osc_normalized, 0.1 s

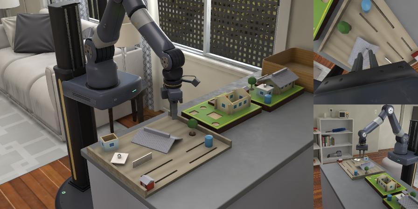R 542 -76 145, 0 1 -100, 76 -65 -1, 20. Base. Camera 1328 -1075 822, -59 68 -44, 76 64 -3

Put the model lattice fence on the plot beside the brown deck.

[-0.012, -0.133, -0.008, -0.001, -0.004, 0.111, 0.64, 0.000, 0.000, 0.000]
